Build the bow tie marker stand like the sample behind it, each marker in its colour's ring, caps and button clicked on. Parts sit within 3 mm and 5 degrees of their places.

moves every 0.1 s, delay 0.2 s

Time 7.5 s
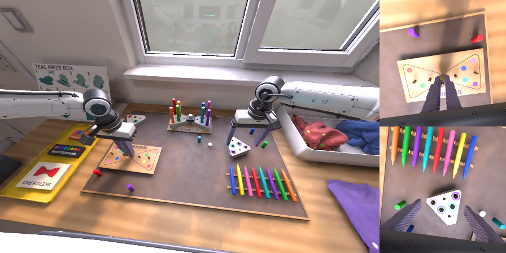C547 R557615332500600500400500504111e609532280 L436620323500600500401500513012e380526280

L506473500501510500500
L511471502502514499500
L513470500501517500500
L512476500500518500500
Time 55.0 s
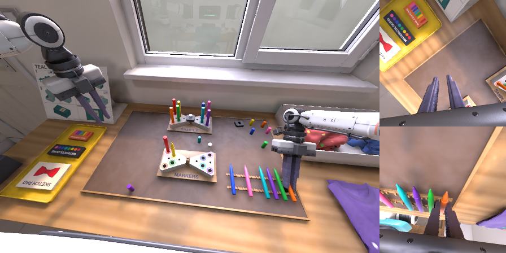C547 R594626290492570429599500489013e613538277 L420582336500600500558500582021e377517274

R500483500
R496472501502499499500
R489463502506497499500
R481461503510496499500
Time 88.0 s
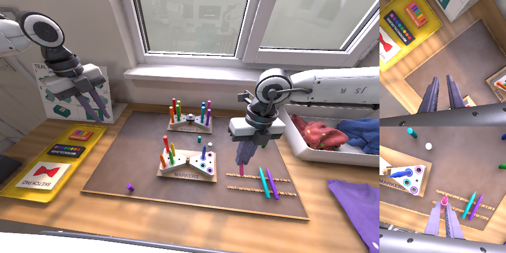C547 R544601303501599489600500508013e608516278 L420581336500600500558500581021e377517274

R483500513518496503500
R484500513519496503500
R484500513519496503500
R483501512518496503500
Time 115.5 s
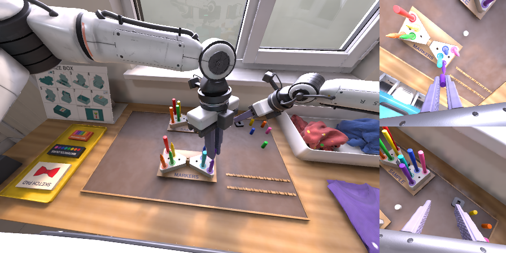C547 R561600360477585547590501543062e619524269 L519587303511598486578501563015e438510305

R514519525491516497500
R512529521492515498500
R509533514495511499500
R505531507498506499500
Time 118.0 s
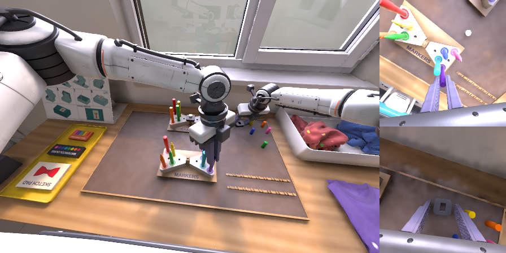C547 R570627376497594535600500508061e598536288 L520599303511598486578500563015e439515307

hold
hold
R500494500 L500494500
R500484500 L500485500e499490497
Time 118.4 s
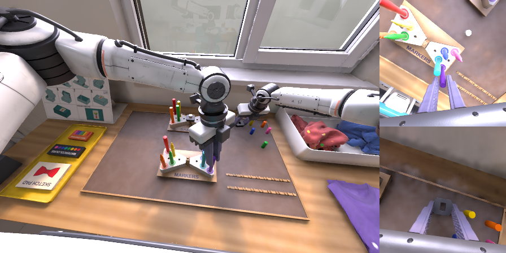C547 R570627376497594535600500508045e598536288 L520599303511598486578500563021e439516307

R500470500 L497474501e495484495
R500459500 L491465503e489482494
R499452500 L479465506501498501500
R498449499 L466472511501497501500
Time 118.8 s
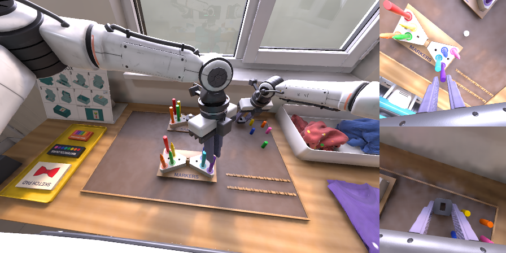C547 R570615376497594535600500507045e600529286 L518589304511598486578500563021e437510305

R496448496 L457481514501497502500
R491450492 L453488516502496502500e461494489
R482458485 L453493516502496502500e461495487
R471471476 L452496516502496502500e462499487
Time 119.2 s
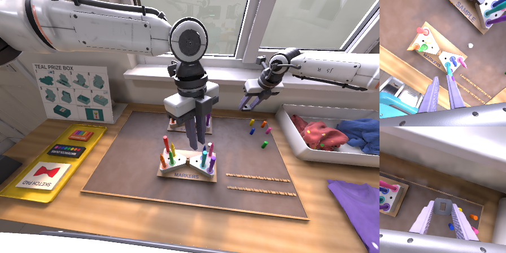C547 R569596375497594535600500507045e602521284 L504580308510599489575500566021e426506302

R465485470499501500500 L451498516502496503500e464502486
R462495467499502500500 L451500516502496503500e466504485
R461499466499503500500 L451500517501496503500e467505484
R460500466500503500500 L451500517502496502500e469506483
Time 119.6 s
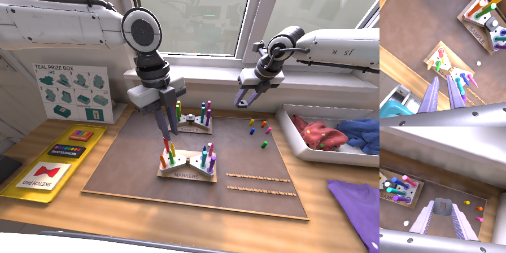C547 R554585362498594535600500506045e602510281 L480578316508599493570500572021e404506294

R459501466500503500500 L451500516502496503500e471507482
R460500465499503500500 L451500516502496503500e474507482
R460500465499503501500 L452500517502496503500e476507482
R460500466499503501500e477486505 L452501516502496503500e478508482
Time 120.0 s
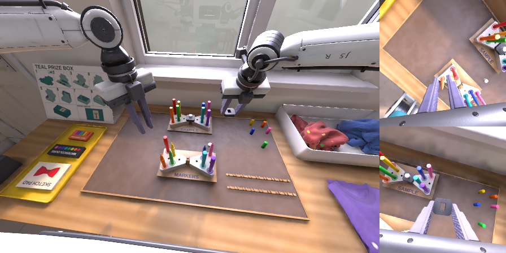C547 R536585347500594535600499501045e596505281 L459578323505600496565500576021e391510286

R460500466499503500500 L452501516502496503500e480508483
R459500466500503500500 L451501517502496503500e482509484
R460500466500503501500 L452501516501496502500e485508485
R461501465499503501500 L454502515501497502500e488506487
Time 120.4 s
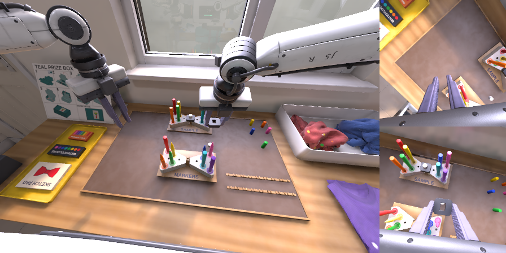C547 R521585334502594535600499497045e588500283 L440579330502600498561500579021e384513280

R462507467499503500500 L462504513501498502500
R465518471500503500500 L474508509
R473531478500503501500 L486509505
R485541487 L495504502
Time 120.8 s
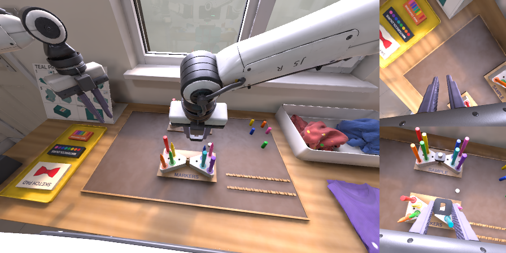C547 R504587319503594535600499492045e574496286 L422580336501600499558500582021e378516275

R494541494
R498534498 L501500500
R500522500
R500509500
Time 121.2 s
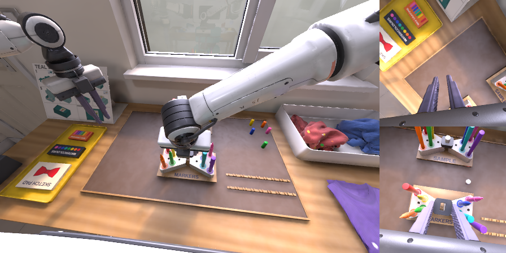C547 R498604314503594534599500490045e562502290 L420582336500600500558500582021e377517274

R500501500 L500500500
hold
hold
R501507500500500499500
R501513500
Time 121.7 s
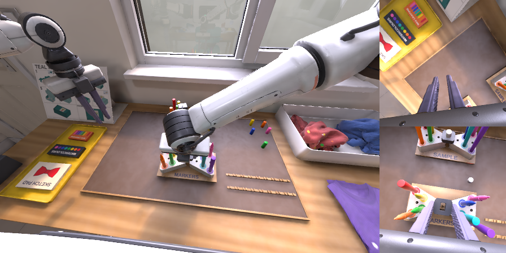C547 R498608314503594534600500490045e561505292 L420582336500600500558500582021e378517274

R500513500
R500510500e495503501
R500509500
R500508500
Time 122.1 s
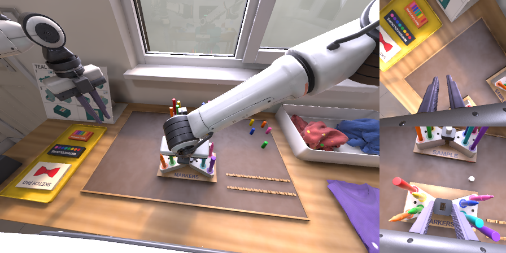C547 R499612314504594534600499490045e559508293 L420582336500600500558500582021e378517274

R500508500
R500507500
hold
hold
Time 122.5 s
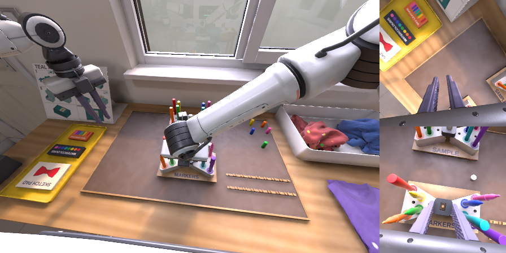C547 R499615314504594535600500490045e558509293 L420582336500600500558500582021e378517274

hold
R500500500500500500510 L500500500500500500515
R500500500500500500506
hold
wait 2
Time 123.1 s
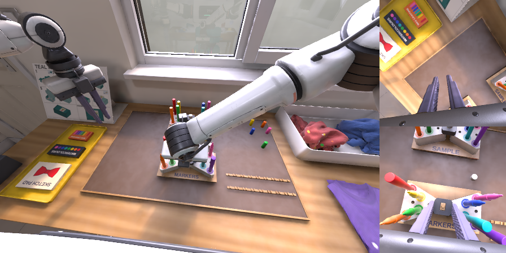C547 R499616314504594534600500490045e558510293 L420582336500600500558500582021e378517274

hold
R500495498
R499485494
R499473490
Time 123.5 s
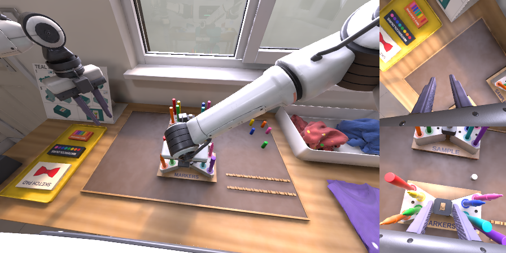C547 R499616314504594534600500490051e558510293 L420582336500600500558500582036e378517274

R499463486
R499456485
R499453486e508472485
R502452492 L503496500
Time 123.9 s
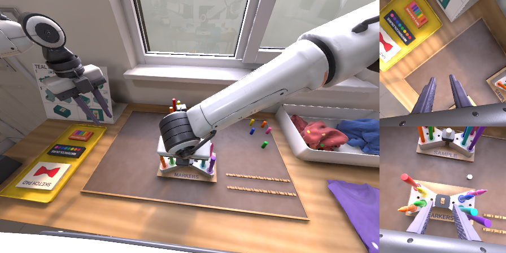C547 R498600308504594535600500490051e561500289 L420582336500600500558500582036e378517274

R508452499 L509490500
R520460508 L522488501
R532473517 L536491501500501500500
R540486524 L546495502500503500500e521487520
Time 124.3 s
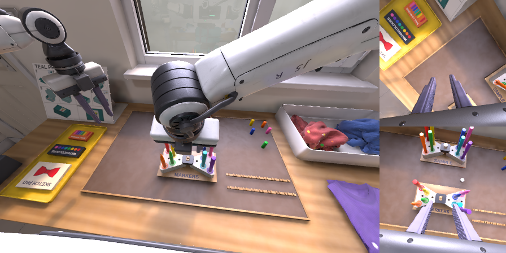C547 R501582307504594535600500490051e567492284 L423579336500600500558500582036e378516275

R543495527499499500500 L551497502500503500500e526487523
R543500528497498500500 L552498501500503500500e529488523
R542501528496497500500 L553499501500504499500
R542500528495497500500 L552499502500504499500
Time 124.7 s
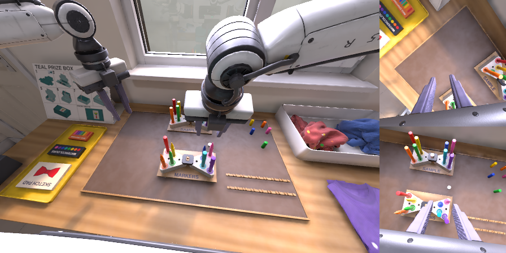C547 R518577317503594533600500491051e584493280 L443577337499600500561501579036e387511283

R543500527495497499500 L552500501500503500500
R543500528495496499500 L552500502500503500500e538493520
R542500527495496500500 L552500502500504499500e540493517
R542500527495496500500 L552501501500504499500e540496515
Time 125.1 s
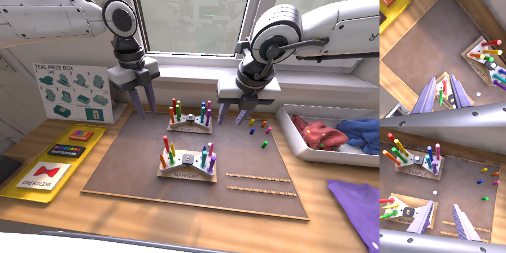C547 R536577329501597526600500496051e599500277 L466577337499600500565501576036e402508294

R543501527495496500500 L552501501501504499500e542499514
R543500528495496499500 L552503502501503499500e545501513
R542500528495496499500 L552506502500503500500e546506511
R541501528495496499500 L550512501500504500500e545509509
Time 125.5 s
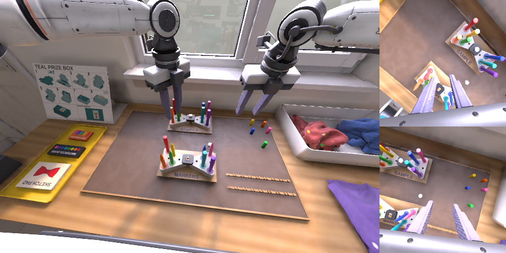C547 R555577341499598517600500502051e606506275 L488577338500600500569500572036e421506301

R542503527495496499500 L548519501501504499500e542511506
R538512524495496499500 L543526502501504499500e540516505
R530527520495496499500 L538533502500503499500e537521504
R521541515495496499500 L532540502500503499500e531525503
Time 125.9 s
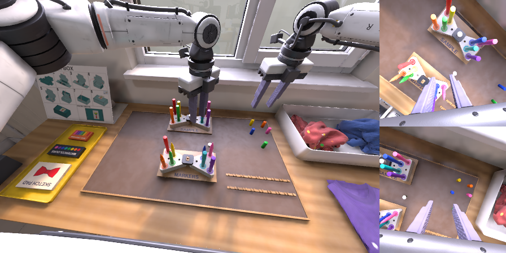C547 R573578353499600509600500508051e605510278 L510584339500600500573500568036e441510305

R513548510496496499500 L524545501501504500500e526526502
R508549505497497499500 L517547500501503500500e519526501
R504548502498498499500 L511547500501502499500e513527502
R501542501 L506542501e507523501
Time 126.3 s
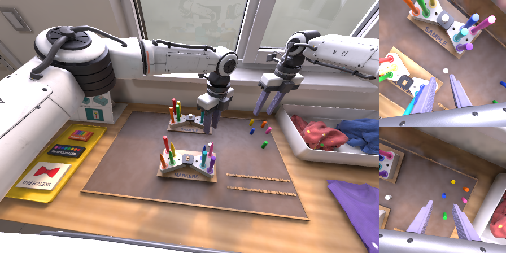C547 R581596358499600501599501514051e600520285 L523601339499600500577501564036e456520306

R500533501 L502533500500501500500
R500520500 L500521500
R500509500 L500509500
hold
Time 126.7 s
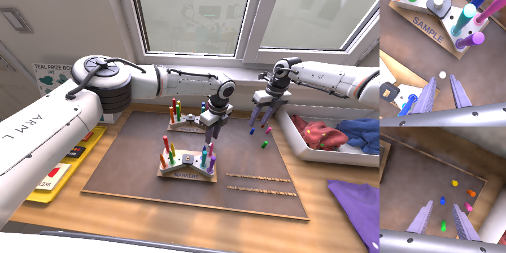C547 R582613359500600499599500515051e598530287 L525619339499600500578501563036e461532306

hold
L500500500
hold
L500504500
L500510500
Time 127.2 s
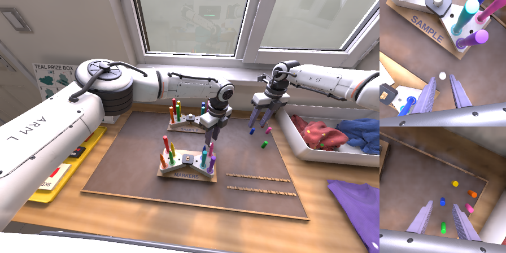C547 R582613359500600500599500515051e598530287 L525619339500600500578500563036e461532306

L500515500
L500516500
L500515500
L500512500
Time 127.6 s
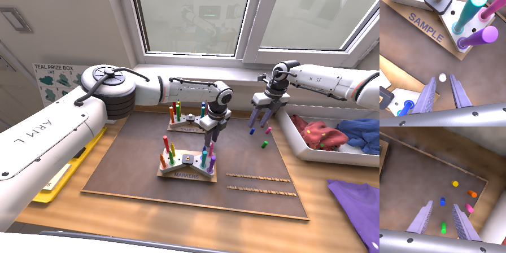C547 R582613359500600500599500515051e598530287 L525624339500600500578500563036e461534306

L500507500
hold
hold
hold
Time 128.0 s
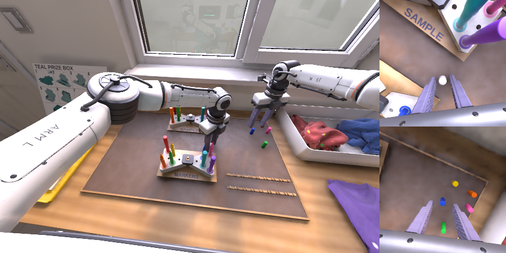C547 R582613359500600500599500515051e598530287 L525628339500600500578500563036e462538306

L499500501500500500473
hold
hold
hold
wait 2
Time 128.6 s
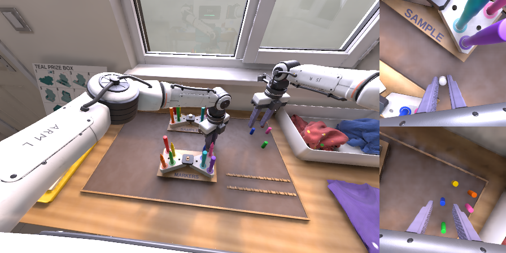C547 R582613359500600500599500515051e598530287 L525628340500600500578500563019e462538306

L500494500
L500484500
L498472498e491479501
L495462494e488472502
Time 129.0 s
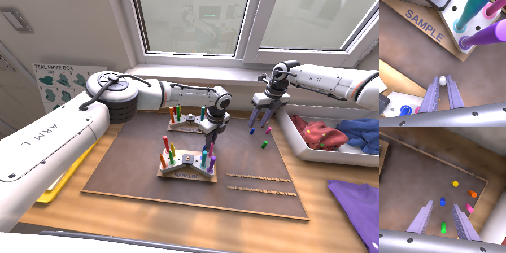C547 R582613359500600500599500515051e598530287 L525626339500600500578500563019e461537306

L487459487e479470503
L479463479499500500500e467469502
L471473472e461472501
L466485467e459478499
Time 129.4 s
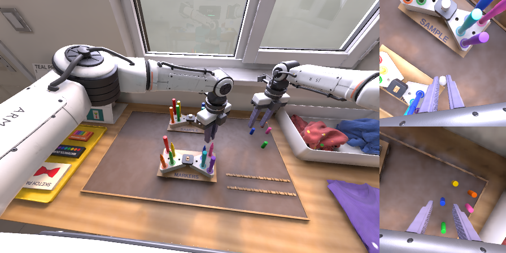C547 R582613359500600500599500515051e598530287 L521611336500600501578500563019e455526307

L464496465
L464501465
L470505471
L480509480
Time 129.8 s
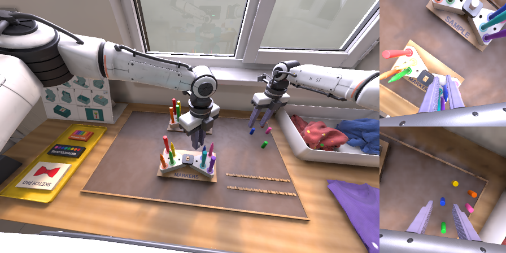C547 R582613359500600500599500515051e598530287 L506605321500600500578500563019e438516307

L489510489
L496506495
hold
L500500500
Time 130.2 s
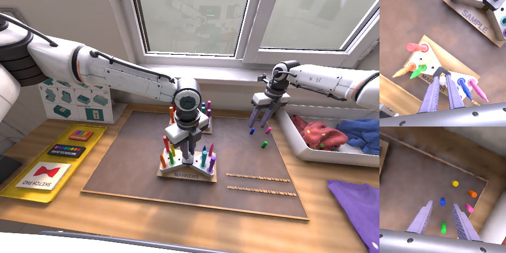C547 R582613359500600500599500515051e598530287 L499608314500600500578500563019e428515306

hold
R500503500500500500481 L500503501
R500510500 L499507501
R500518500 L499510501e502502501
R499525500 L499509501
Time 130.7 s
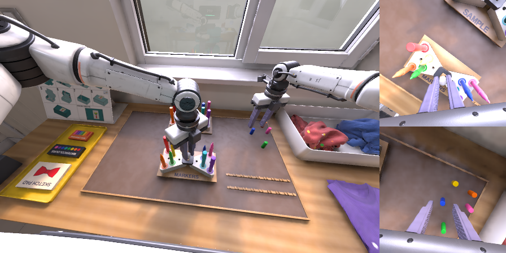C547 R582614359500600500599500515051e598531287 L499609314500600499578501563019e428516306

R499524500 L500507500
R500517500 L500507500
R500508500 L500506500
R500503500
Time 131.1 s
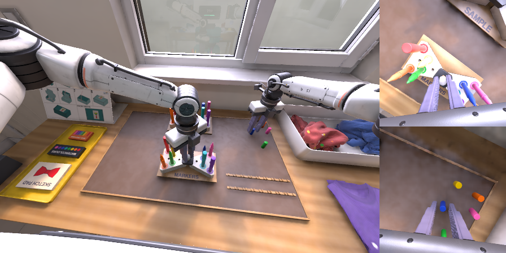C547 R582624359500600500599500515032e597536288 L498613314500600500578500563019e429517306

hold
hold
hold
R500500500500500500475 L500502499500500500510
L500502499500500500506
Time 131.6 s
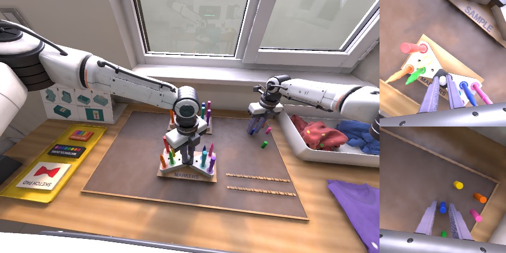C547 R582625359500600500599500515032e597537288 L498614314500600500578500563019e429518306

hold
hold
hold
hold
hold
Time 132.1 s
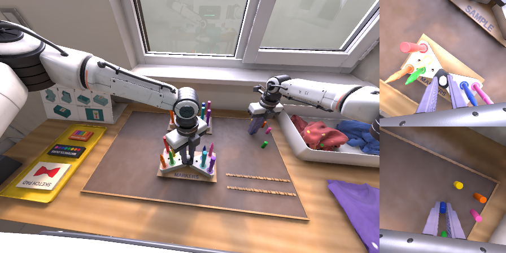C547 R582625359500600500599500515015e597537288 L498614314500600500578500563025e429518306

hold
R500494500 L500493501
R500485500 L500483501
R499473499 L498470500500499500500
R497462498 L494459500500498500500e488477491
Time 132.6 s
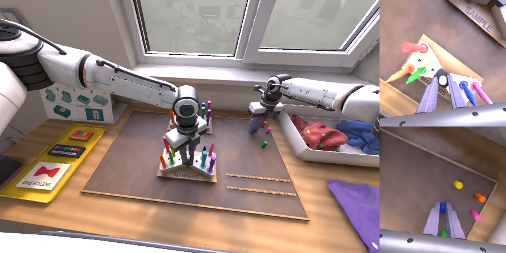C547 R582624359500600500599500515015e597536288 L498612314500600500578500563025e429518306

R493456496 L485455500500497500500e481475488
R488454492 L474457500500496500500e472479485
R481456489 L464465501500495500500e463486483
R475460485 L454477501499495500500e458494481
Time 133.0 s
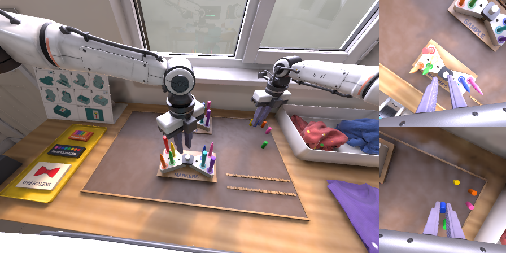C547 R579607357500600500599500515015e600528286 L494595314500600500575500566025e423509303

R470466481 L449487501499495501500e454498478
R466473478 L447495502500495501500e455504476
R462480476e496482496 L446499502500495501500e456508475
R459486475 L446500502500496501500e458511472
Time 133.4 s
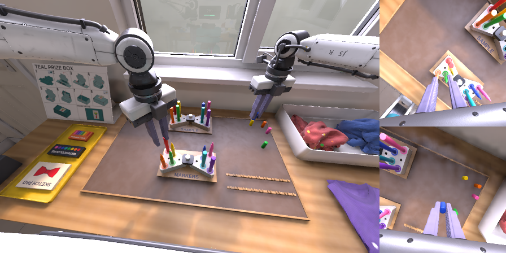C547 R568590350500600500599500515015e601518283 L474585315500600500570500571025e405505294

R458491475 L446500502500496501500e461513470
R458496474 L447501502500495501500e463515468
R458499473 L446501501500495501500e467517467
R457500473 L446502501500495501500e471519467
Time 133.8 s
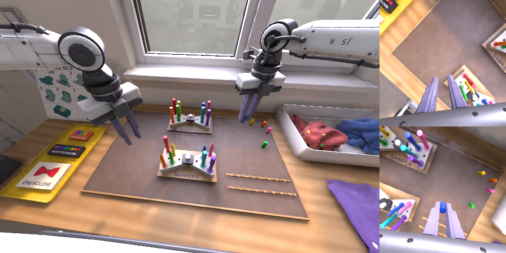C547 R551585339501600500599499515015e599511282 L450585316501600500565500576025e386510281

R457500474499499500500 L448506501500495501500e475520468
R457501474 L450511502500496501500e480518470
R459502474 L461516502500497501500e486517478
R461502475 L477520501e492514488
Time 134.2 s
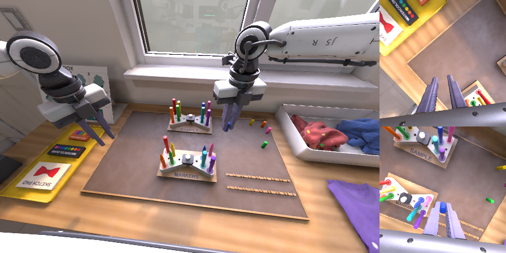C547 R532585328501600500599499516015e593507284 L427587316501600500559499580025e372519266

R467504480 L490517501e497507496
R478508486 L497508500
R488508492
R495504497500500501500 L501500500
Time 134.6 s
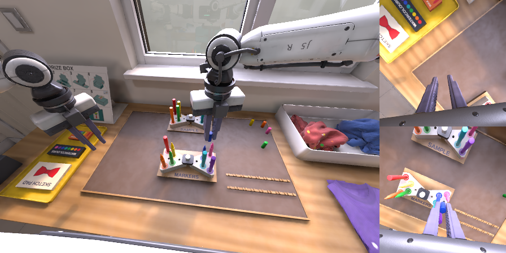C547 R516587318501600499599499516015e584505287 L418594316500600500558500582025e368525260

hold
hold
hold
R500506500
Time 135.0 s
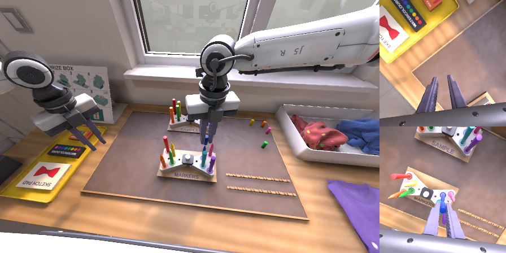C547 R514588316500600499599500516015e582506288 L418595316500600500558500582025e368525260

R500512499
R500515499
R500515500
R500516500
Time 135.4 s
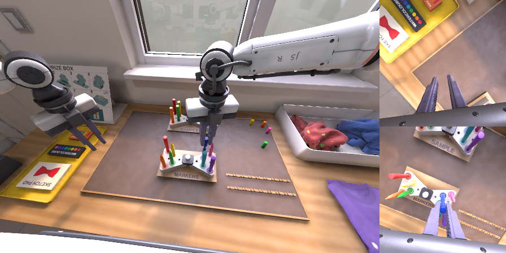C547 R514592316500600499599500516015e582507289 L418595316500600500558500582025e368525260

R500515500
R500512500
R500508500
R500505500
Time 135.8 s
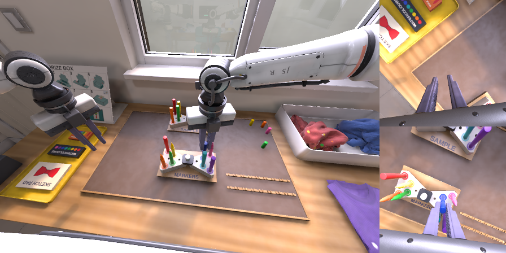C547 R514598316500600499599500516015e582510290 L418594316500600500558500582025e368525260

hold
hold
R500500500500500500510
R500500500500500500506
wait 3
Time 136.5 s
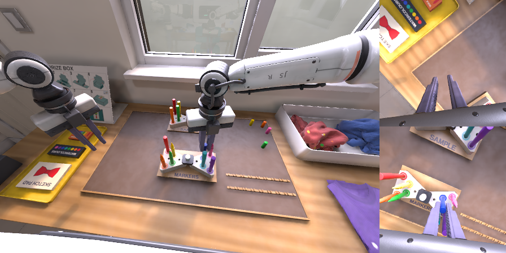C547 R514600316500600499599500516015e581511291 L418594316500600500558500582025e368525260

hold
R500498500
R500489500
R501477500
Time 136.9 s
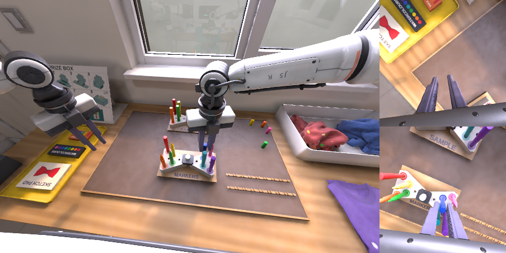C547 R514600316500600499599500516021e581511291 L418594316500600500558500582025e368525260

R506466502
R514460505
R529466509
R542477512
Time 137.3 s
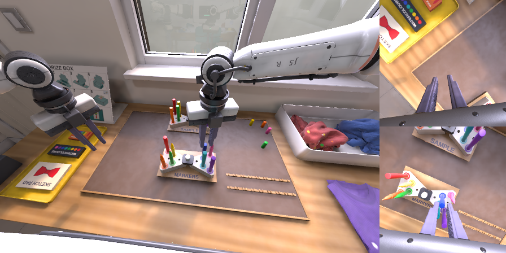C547 R515591316500600500599500516021e583507289 L418595316500600500558500582025e368525260

R549488514
R551495515e530502483
R552499515
R552499515
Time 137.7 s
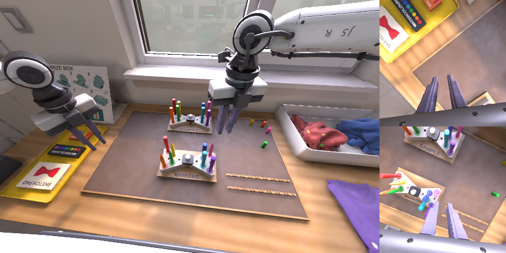C547 R531580321500600500599501516021e595505282 L418594316500600500558500582025e368525260

R552500515
R551501515
R551503515
R551506514
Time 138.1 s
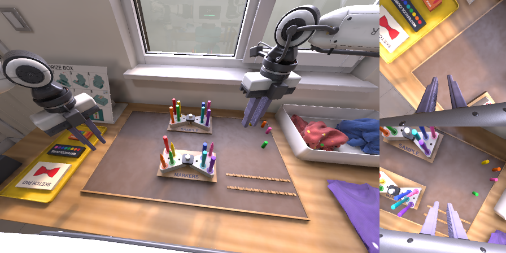C547 R554579328499600499599501516021e607507275 L418594316500600500558500582025e368525260

R548514514e513509491
R543524513e511511493
R535535511501501499500
R527543508
